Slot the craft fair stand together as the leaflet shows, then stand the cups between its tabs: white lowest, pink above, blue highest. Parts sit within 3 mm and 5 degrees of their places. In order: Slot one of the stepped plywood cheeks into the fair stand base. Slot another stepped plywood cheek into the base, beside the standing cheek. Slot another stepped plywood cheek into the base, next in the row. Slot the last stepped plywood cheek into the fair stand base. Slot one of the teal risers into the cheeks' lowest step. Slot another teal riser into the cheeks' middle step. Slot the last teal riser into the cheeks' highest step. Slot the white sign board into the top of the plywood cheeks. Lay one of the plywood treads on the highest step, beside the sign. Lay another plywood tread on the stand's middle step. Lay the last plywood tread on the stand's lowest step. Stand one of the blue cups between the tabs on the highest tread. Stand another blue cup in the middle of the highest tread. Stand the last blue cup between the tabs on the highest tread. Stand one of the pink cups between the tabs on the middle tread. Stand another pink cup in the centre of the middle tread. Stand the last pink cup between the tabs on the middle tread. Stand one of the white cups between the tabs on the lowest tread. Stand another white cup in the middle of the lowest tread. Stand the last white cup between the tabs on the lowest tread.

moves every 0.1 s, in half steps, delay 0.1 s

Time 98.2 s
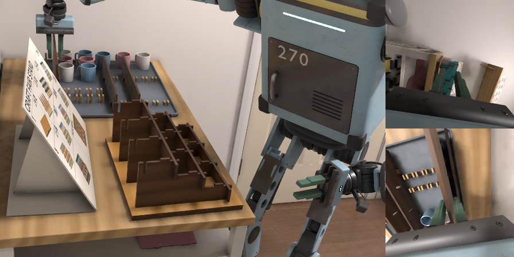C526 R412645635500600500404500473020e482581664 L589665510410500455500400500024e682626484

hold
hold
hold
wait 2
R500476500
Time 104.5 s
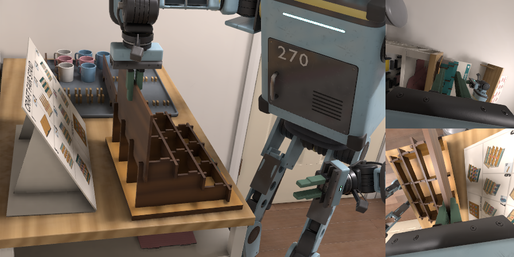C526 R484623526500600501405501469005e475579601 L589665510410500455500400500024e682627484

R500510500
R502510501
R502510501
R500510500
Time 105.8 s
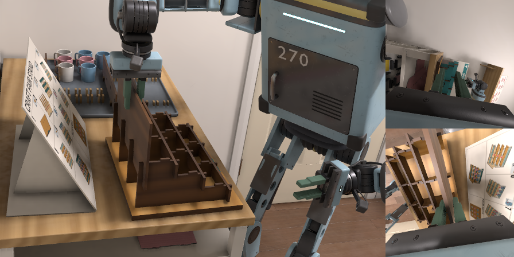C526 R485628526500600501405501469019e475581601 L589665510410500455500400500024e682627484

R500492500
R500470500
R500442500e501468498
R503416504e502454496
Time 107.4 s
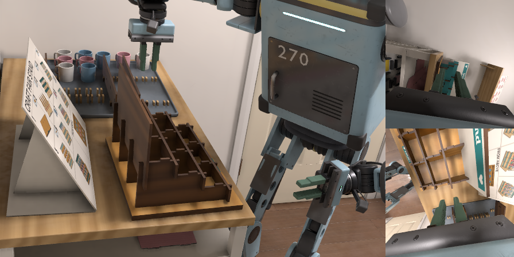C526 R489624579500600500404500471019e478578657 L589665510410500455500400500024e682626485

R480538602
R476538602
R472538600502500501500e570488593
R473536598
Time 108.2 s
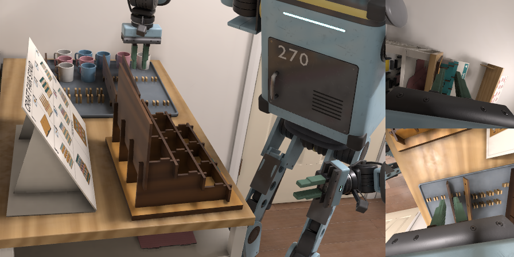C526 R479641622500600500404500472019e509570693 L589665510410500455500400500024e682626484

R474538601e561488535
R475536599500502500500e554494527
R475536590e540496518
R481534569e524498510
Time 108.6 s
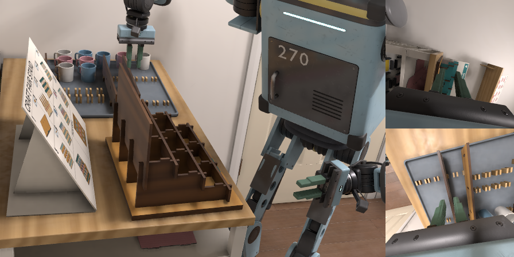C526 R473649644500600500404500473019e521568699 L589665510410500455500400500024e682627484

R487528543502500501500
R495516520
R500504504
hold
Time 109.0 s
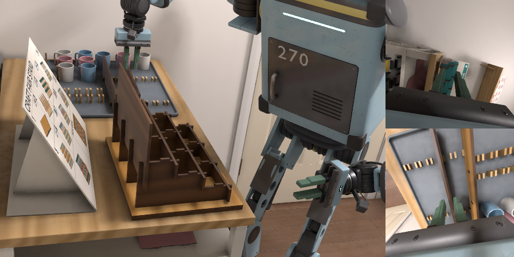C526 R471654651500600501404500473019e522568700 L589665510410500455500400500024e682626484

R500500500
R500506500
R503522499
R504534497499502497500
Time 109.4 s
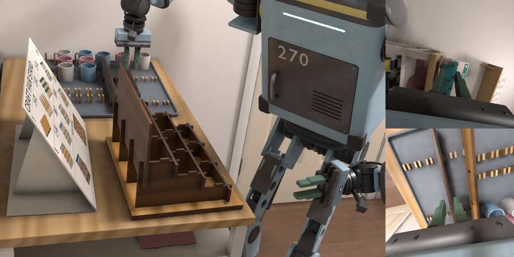C526 R471656651500600501404500473019e521568699 L589665510411500455500400500024e682626484

R503540499
R502536501500500500500
R502520501
R500506500
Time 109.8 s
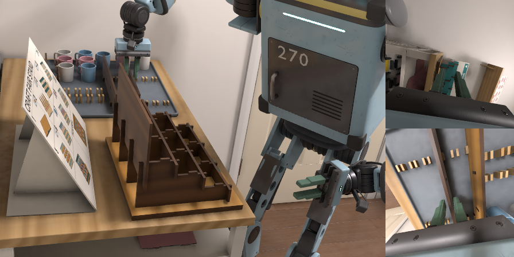C526 R472663651501600500403501474019e518569698 L589665510410500455500400500024e682627484

hold
R500500500
R500500500500500500480
hold
hold
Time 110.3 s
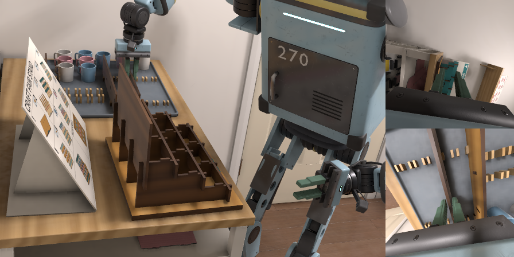C526 R472663651501600500403501474005e518569698 L589665510411500455500400500024e682627484

hold
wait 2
R500476500e514502507 L488488510494500504500
R503452495e520498510 L473476522486502506500
R514438471499506493500e507496504 L458464535479504512500
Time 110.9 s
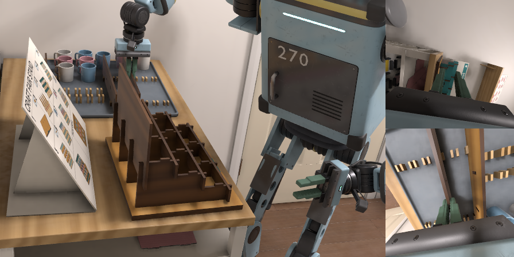C526 R472660651501600500403501474005e520569699 L587663511410497456502400503024e680628485

R525436445499512484500 L446458545472504515500
R532440427498514477500 L441458551470504516500
R537442418499516475500 L438454552468506515500e436534513
R540444415499518475500 L441456551468506515500e434526512
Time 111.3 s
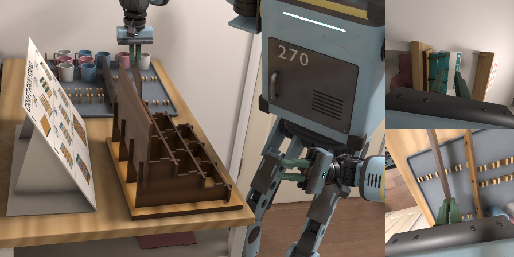C526 R477646639513599499402513482005e515569696 L575654521410479461513404524024e668636488

R541444413498518477500 L440456553467506517500e433524513
R539444412496516476500 L440456553469506518500e432520515
R538444414497516474500 L442458554470506516500e432516515
R538444416499518475500 L442456554468504515500e433508513
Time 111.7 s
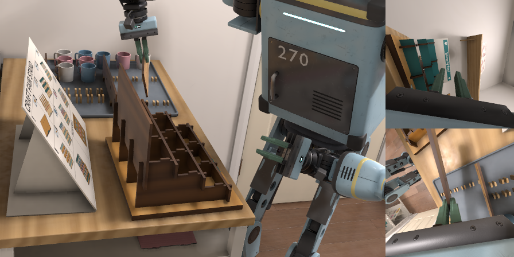C526 R486634621530595496405530495005e504572689 L562645532413459473526414545024e653641491

R540444415499518475500 L441456555468504515500e430504514
R538444414497516474500 L442460554470506516500e431500513
R539442412497516474500 L442460554470506516500e431496513
R538442414498518477500 L441458555468506515500e431492513
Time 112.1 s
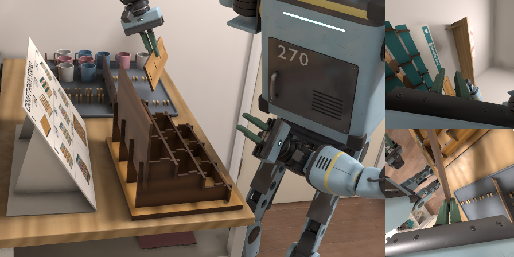C526 R495621603547588491412547506005e492574679 L549635544418444487537431562024e637641495

R538442416498518477500 L442458554468506515500e431488513
R538442416497516474500 L444460555468506515500e431484513
R538442414496516476500 L444460555468506515500e430480514
R538450420497516479500 L444462555470506514500e432476515
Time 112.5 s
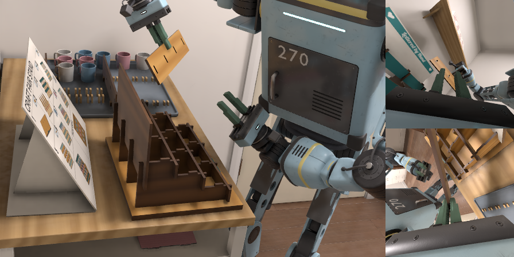C526 R503609584560578484423562517005e483576666 L536626556425434506547453575024e622638498

R539462430499514479500 L445462553470504514500e432472515
R535490453498508486500 L454466542477504511500
R530514475498504495500 L465472530486502506500
R520516492 L482484513
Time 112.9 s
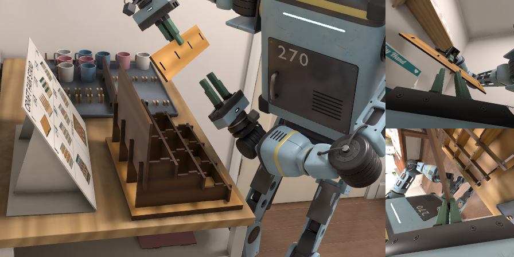C526 R511603571567571478433571522005e479577659 L525618566433429521553473580024e611633501

L494494504498500499500
hold
hold
L500502500530532490500
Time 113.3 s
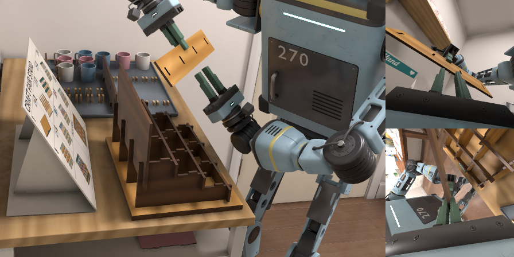C526 R512605571567571478433571522005e479577659 L524617567433429522553474581024e610632501

L500500500559564480500
L500500500570576477500
L500500500570574477500
L500500500571574475500e487484496
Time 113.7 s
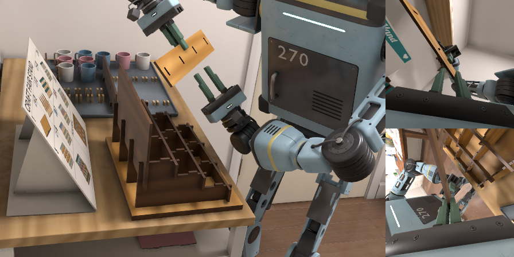C526 R512605571567571478433571522005e479577659 L524617567433429522574441533024e608630500

L500498500565570477500
L489492499540544487500
L480486499513516496500
L476480499502504501500
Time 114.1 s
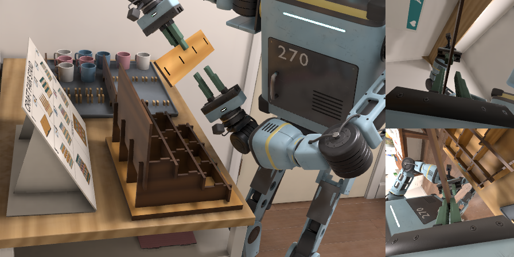C526 R512605571567571478433571522005e479577659 L522616567433429522568429479024e605627500

L477482497
L486488497
hold
hold
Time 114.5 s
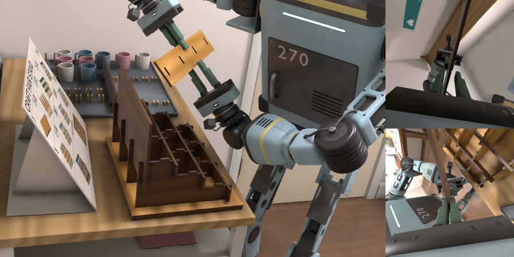C526 R512605571567571478433571522005e479577659 L518613566434429523568430478024e603625500

hold
L500500500500500500476
hold
hold
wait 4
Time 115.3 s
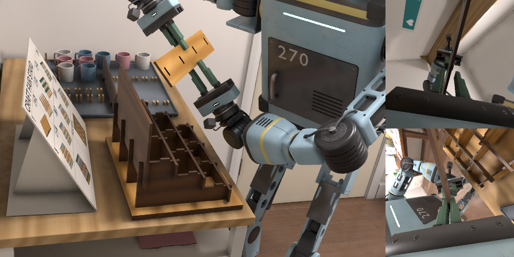C526 R512605571567571478433571522005e479577659 L518613566434429523568430478009e603625500

hold
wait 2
R500500500500500500519
hold
hold
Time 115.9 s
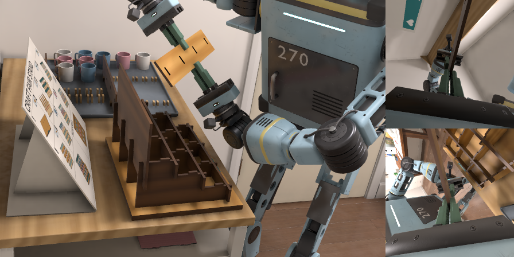C526 R512605571567570478433571522016e479577659 L518613567434429523568430478005e603625500

hold
R489494504 L500506496499498497500
R474480512501500503500 L503514486499494493500
R459488533501496507500 L497522474501490485500
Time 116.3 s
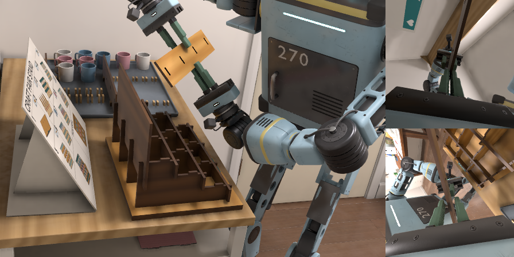C526 R511604571567571478433571522024e480577660 L518614566432430522567429479005e604626499

R450522560501488516500 L488524465502484479500
R444550577500484522500 L481522462500478473500
R443558583501482525500 L479524458501476471500e523506485
R443556583503482526496 L479524456501478471500
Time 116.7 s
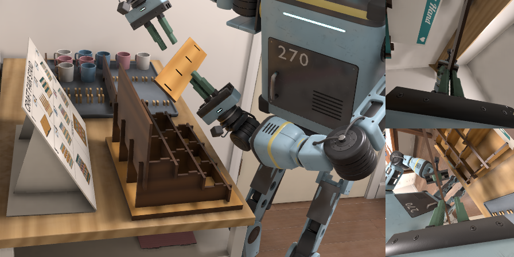C526 R499609585559579483423562516024e485576669 L516619558419443512556418487005e610628496

R441558582503482526500 L480524454500478473500
R441558582503482526500 L482526455501478471500
R443556583503482526500 L483526458501478471500
R443556583501482525500e535496538 L484524456500478473500
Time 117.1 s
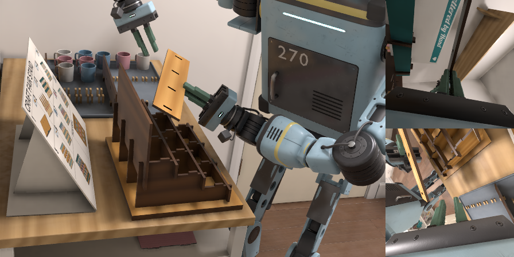C526 R487622602545589491411546505020e493574679 L512625549408462498538408494005e614630495

R441556582501482525500e537498538 L484526456501478471500
R440556580503484526500 L484526456501478471500
R442556580503484526500 L484526456500478473500e492494498
R442554580501482525500 L486528457500478473500
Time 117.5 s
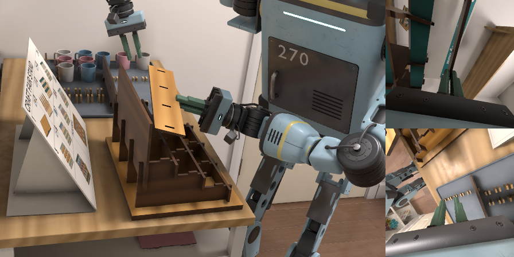C526 R474634620529596496404529494020e501573687 L508631539403483482518402499005e614630494

R441554582501482525500 L483526458502480474500
R441554582503482526500 L479526465501484480500
R443554579503482526500 L476530477501492489500
R451548567502486523500e521500515 L479524487
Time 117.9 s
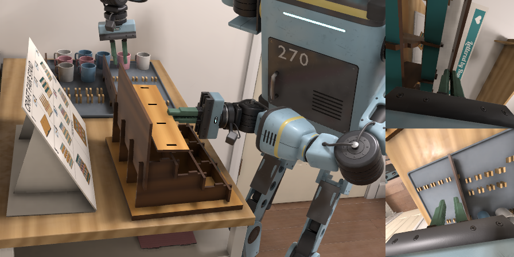C526 R462646638511599500403511481020e507570691 L504637531405499469501400500005e612629496

R464544549501490516500e512506508 L488512496500500500500
R478530527499494511500
R490514511
hold
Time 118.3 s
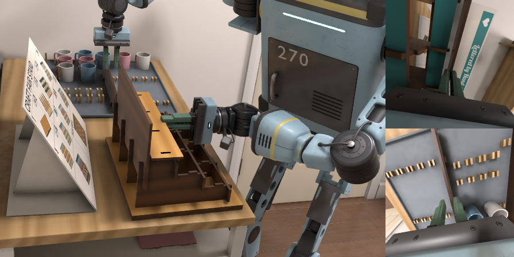C526 R455654647501600500403501474020e509571693 L502639530405500469500400500005e611630496

hold
hold
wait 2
L500504500500498500500
L497508501500496500500
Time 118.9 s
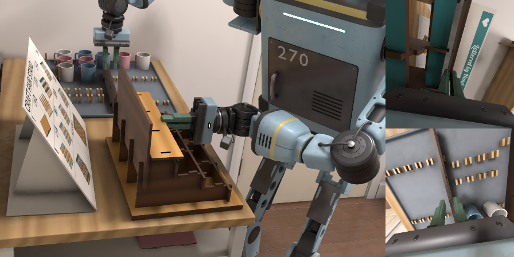C526 R455654647501600500403501474020e509571693 L502640530405500468500400500005e611630497

L497510501
L497510501
L499512502
L500512500
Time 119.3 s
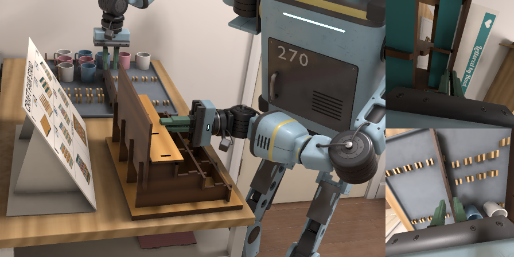C526 R455654647501600500403501474020e509571693 L501642530406499467501400500005e611631498

L500512500e499498502
L500510500e497496501
hold
hold
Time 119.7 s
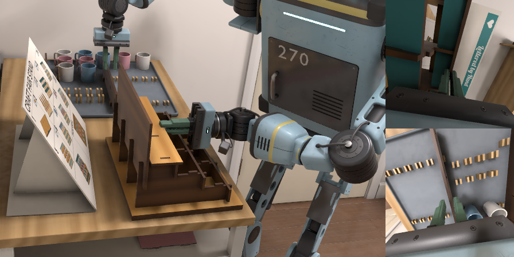C526 R455654647501600500403501474020e509571693 L502643530405499468501400500005e611631498

hold
R500516500
R500534500500498500500
R500540500
R500536500
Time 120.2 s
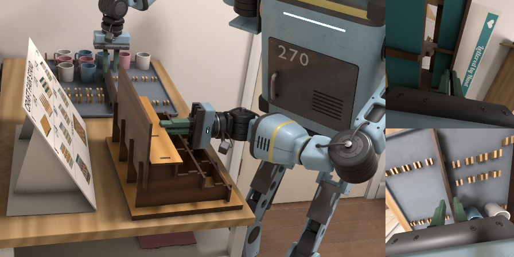C526 R455659647501600500404501473020e507571691 L502643530405499468501400500005e611631498

R501522498
hold
hold
R499500502500500500480 L501504498500498500511
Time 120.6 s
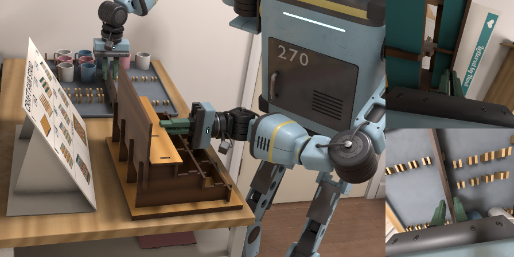C526 R455663647501600500404501474020e506572691 L502643530405499468501400500005e611631498

hold
R500500500
hold
hold
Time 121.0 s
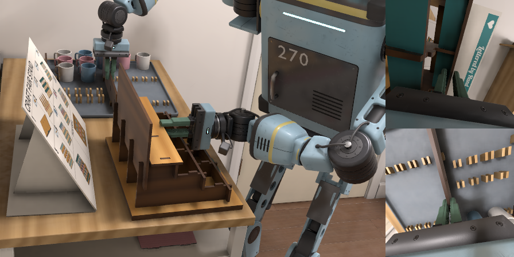C526 R455663647501600500404501474005e506572691 L502644530406499467501400500016e611631499

hold
R500474500 L521498508500500500508
R501446498e520498514 L543496517496500503500
R510422489500502496500 L553488529484502510500
R520412474500506491500 L551480537472502515500
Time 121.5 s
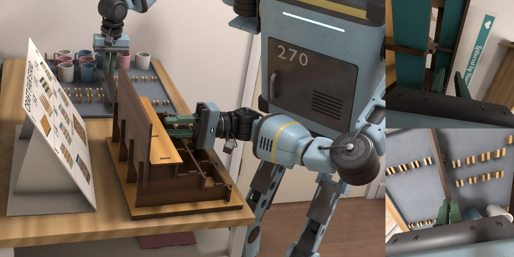C526 R455655646501600500404501474005e509571693 L508643533406497467502400503024e614633498

R536422451499512484500 L547476539469502518500e508508497
R549438428500516478500 L545476536468502520500e504504497
R557448417499518475500 L540476536468502520500e503502499
R561450414497518474500 L536474536470502521500e499500502
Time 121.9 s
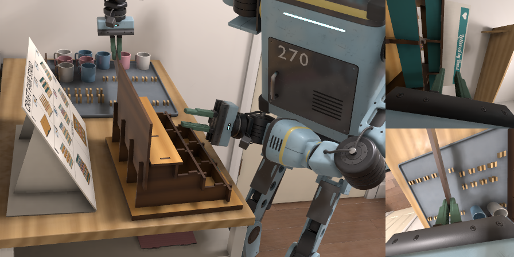C526 R464639635514599499402513483005e506571691 L518638541407477472516405526024e616634498

R564450413498518472500 L530476535470502521500e495498502
R562450412498518472500 L521478533468502520500e490494502
R561450414498518472500 L512476530469502518500e484490501
R561448414498518472500 L507476530469502518500
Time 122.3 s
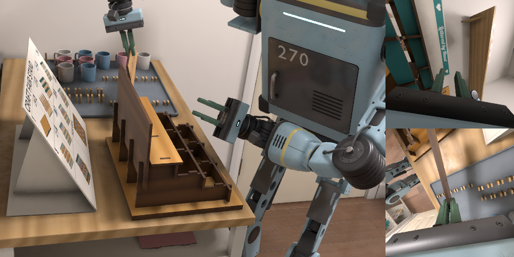C526 R477628617532595495405532496005e497573684 L524632548411458481529417547024e614633498

R561448414499518475500 L504478529469504518500
R562448412499518475500 L502478528468504520500
R561448414498518472500 L499480529468502520500
R558448415498518472500 L499478529468502520500
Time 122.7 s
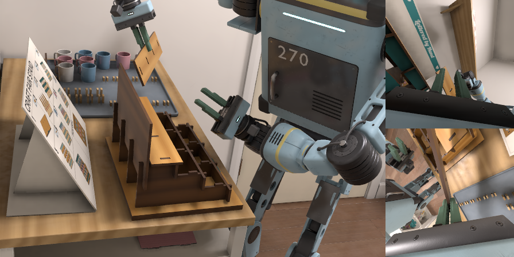C526 R490617598548587490413549508005e489575674 L524627555418443495541435564024e609630499

R558446415497518474500 L499478529469502518500e473474500
R561446414497518474500 L501480530469502518500
R559452418497518474500 L500480527468502520500
R554466428497516479500 L500480527470504519500
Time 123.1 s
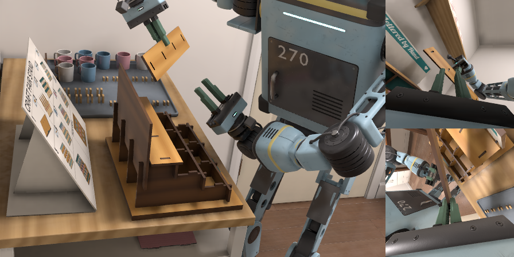C526 R503606580562576482426564519005e482576663 L524623561427433511550459576024e604625499

R547492450498510486500 L495478524478502513500
R538514474 L488480519485500508500
R521516490 L490486511
L496494503497502501500
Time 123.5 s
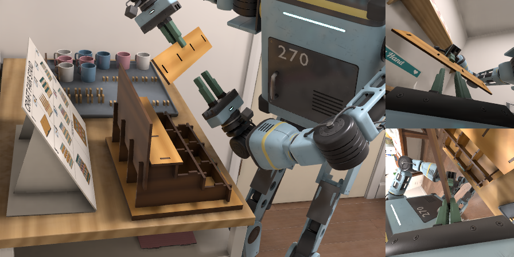C526 R512605571567571478433571522005e479578659 L523618565433429523554476581024e601622499

hold
L501500498500500500500
L500500500505504498500
L500500500530532488500
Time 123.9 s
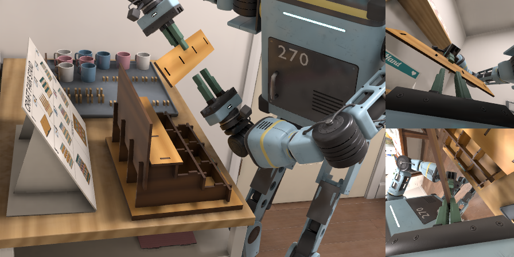C526 R512605571567571478433571522005e479578659 L523618565434429523554476580024e601621499

L500500500555560479500e494492499
L500500500568574476500
L500500500571576475500
L500502500569576474500e494494499
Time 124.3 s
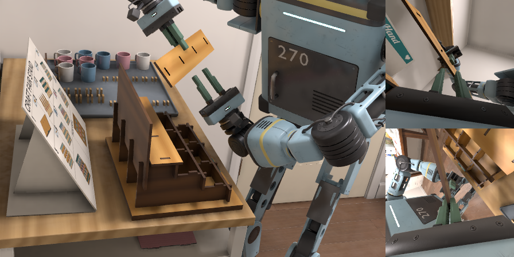C526 R512605571567571478433571522005e479578659 L522618565434429523574442533024e600620499

L500498500565570477500
L492490503541542485500
L484482505
L480478508503502499500
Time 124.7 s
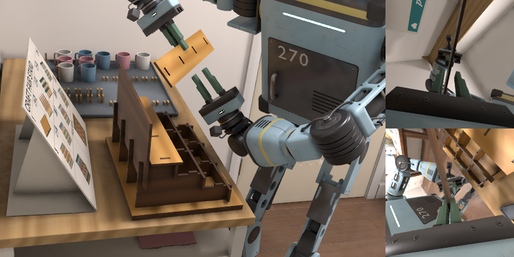C526 R512605571567571478433571522005e479578659 L521617566433429523567429479024e598619499

L483478507
L489486504
hold
hold
